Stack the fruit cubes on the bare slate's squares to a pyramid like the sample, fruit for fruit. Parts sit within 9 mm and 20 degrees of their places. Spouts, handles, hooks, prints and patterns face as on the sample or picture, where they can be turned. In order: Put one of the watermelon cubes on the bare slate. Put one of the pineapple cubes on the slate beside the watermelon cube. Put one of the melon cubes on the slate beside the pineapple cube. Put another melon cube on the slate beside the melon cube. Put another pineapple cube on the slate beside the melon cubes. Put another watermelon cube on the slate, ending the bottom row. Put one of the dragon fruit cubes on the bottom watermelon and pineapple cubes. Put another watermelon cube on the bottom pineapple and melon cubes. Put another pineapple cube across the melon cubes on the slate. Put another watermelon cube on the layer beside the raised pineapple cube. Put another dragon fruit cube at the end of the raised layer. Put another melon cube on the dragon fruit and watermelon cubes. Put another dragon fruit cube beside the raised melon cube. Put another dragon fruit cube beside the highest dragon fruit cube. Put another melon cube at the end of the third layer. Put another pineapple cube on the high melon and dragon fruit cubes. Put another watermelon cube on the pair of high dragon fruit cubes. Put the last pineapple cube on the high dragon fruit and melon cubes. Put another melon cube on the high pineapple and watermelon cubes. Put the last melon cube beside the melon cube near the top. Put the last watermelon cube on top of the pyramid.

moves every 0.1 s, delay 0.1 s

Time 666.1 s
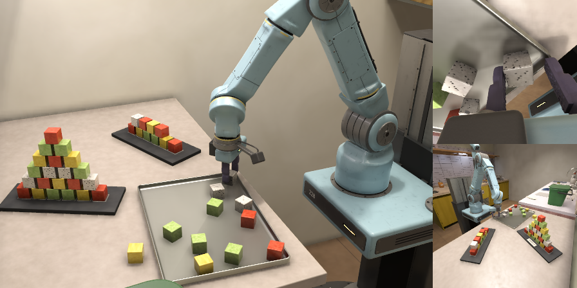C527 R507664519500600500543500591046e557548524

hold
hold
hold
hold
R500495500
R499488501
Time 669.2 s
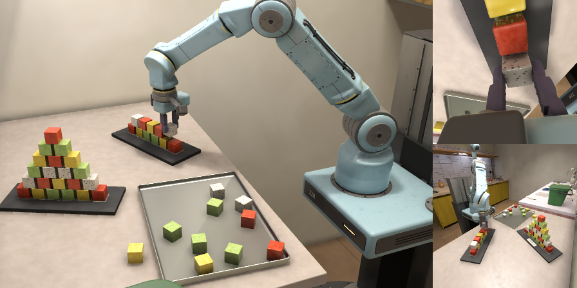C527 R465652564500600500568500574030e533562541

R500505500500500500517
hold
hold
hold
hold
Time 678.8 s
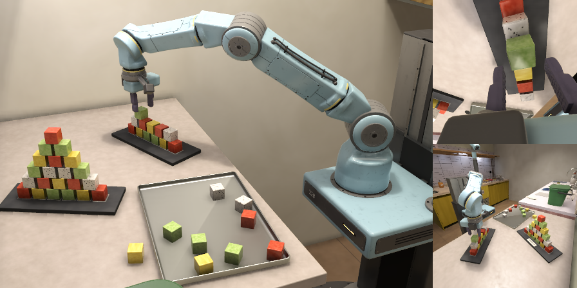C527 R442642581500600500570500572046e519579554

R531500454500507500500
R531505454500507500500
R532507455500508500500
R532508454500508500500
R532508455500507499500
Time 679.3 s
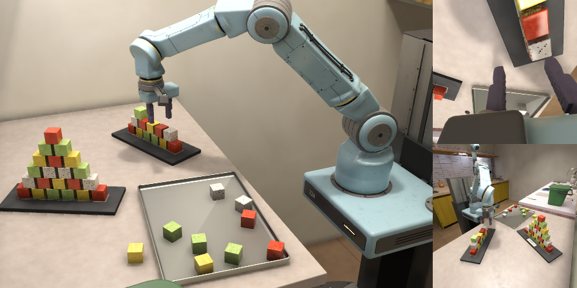C527 R458642557499600500579501562046e533563536

R532509455500507499500
R532510454500507500500
R531510455500507500500
R531510456500507499500
R532511455500508499500
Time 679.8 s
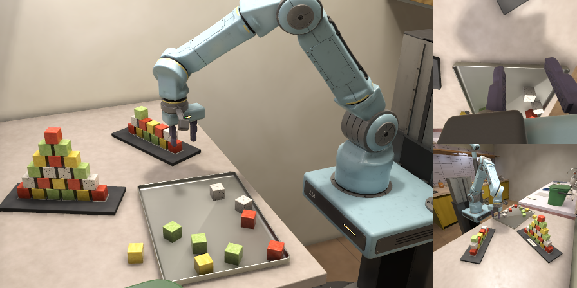C527 R476647533499600500586501550046e546555523

R532511455500508500500
R531511457499507500500
R527511462499507499500
R522510469500507499500
R514509480500506500500
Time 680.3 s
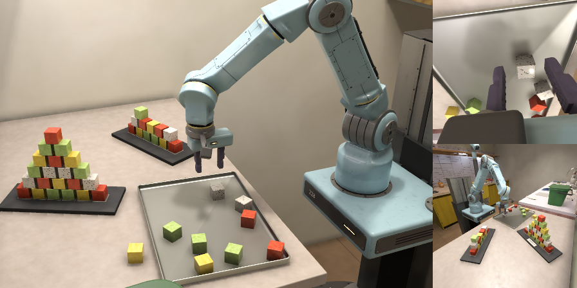C527 R492653510500600500593500537046e557552512

R507508490500504500500
R503505497500502500500
hold
hold
R499500500
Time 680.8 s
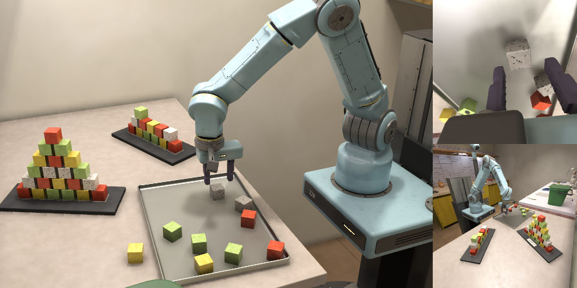C527 R497657504500600500595500531046e559553509

hold
hold
R500507500
R500513500
R501517501
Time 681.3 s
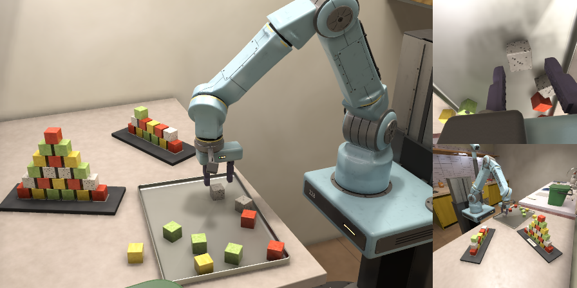C527 R496659504500600500595500531046e558553508

R502516501
R503513501
R502508500
R501503501
hold
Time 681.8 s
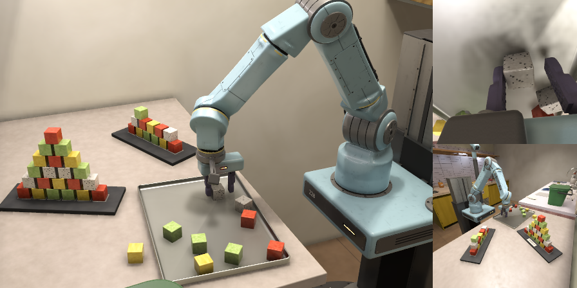C527 R497665504500600500595500531046e555556507

R500500500
R500500500500500500483
hold
hold
hold
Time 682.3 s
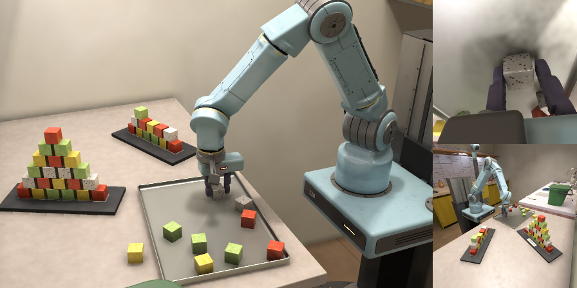C527 R497665504500600500595500531030e555556507

hold
hold
R500495500
R500489501
R496481506500498500500
R491476514500496500500
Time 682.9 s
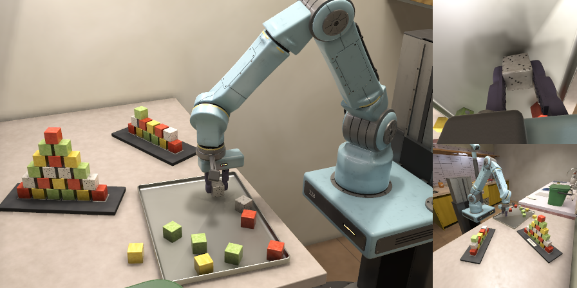C527 R497662505500600500595500532030e556555507

R483476526500495500500
R477479536500493500500
R472483541500492500500
R472486542500493500500
R472488542500493500500
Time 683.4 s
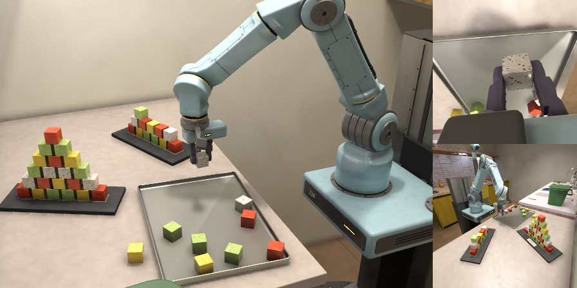C527 R486651522500600500591500543030e554552517

R473489542500493500500
R472490543500493500500
R472491542501493500500
R472490542501492500500
R472490542500492500500
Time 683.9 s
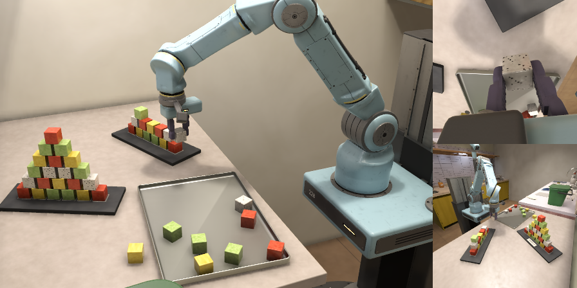C527 R471645545500600500584500554030e543556528

R472491543500493501500
R472492543500493501500
R472492543500493500500
R472493542500493500500
R476495536500493500500
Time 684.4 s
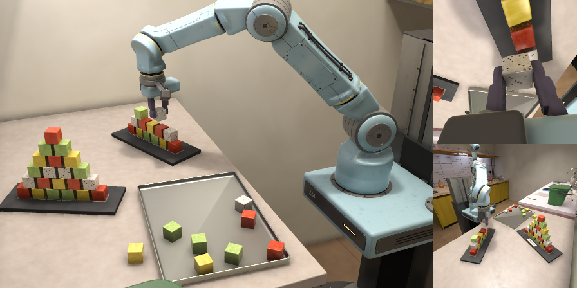C527 R455640568500600500575500566030e531564542

R481497530500493501500
R487501519501494501500
R493503510501495500500
R497503504500497500500
hold
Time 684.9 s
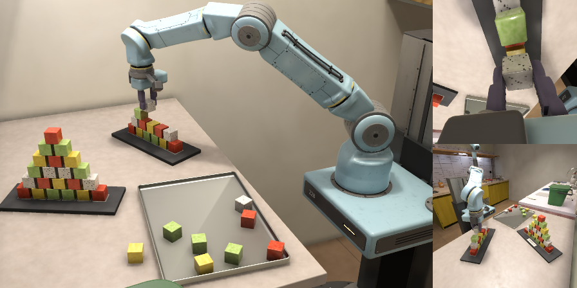C527 R448640580500600500568500574030e523572551

hold
R500500499
hold
hold
R500507500
R500513500
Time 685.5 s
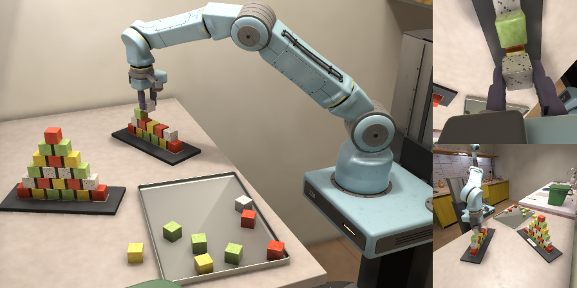C527 R448640580500600500567500574030e523572552

R500517500
R500516500
R500513500
R500508500500500500517
R500503500
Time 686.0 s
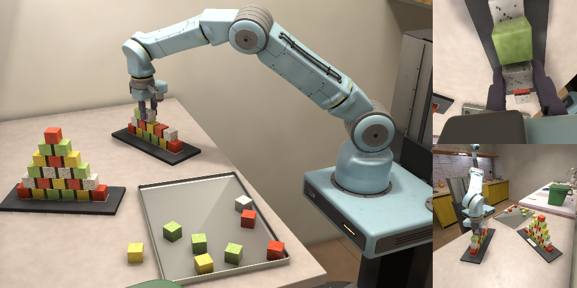C527 R448648580500600500567500574030e521574552

hold
hold
hold
hold
R499495499
R499489497
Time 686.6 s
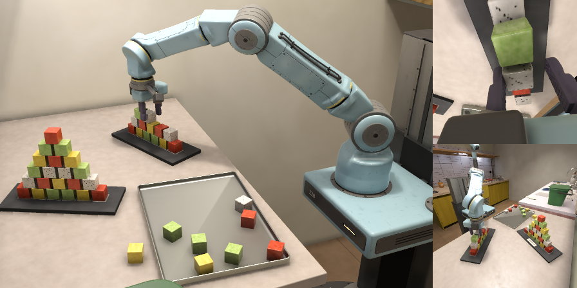C527 R448649580500600500567500574047e521575552

R503482490
R508479482
R517484470500501500500
R524491462
R529497458
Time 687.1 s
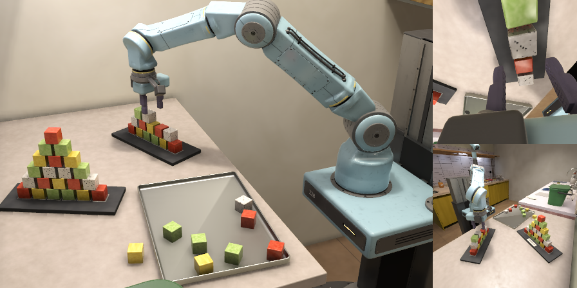C527 R451641572500600500568500573047e527568547

R531500457
R531503458
R531504458500501500500
R530504459
R530505458
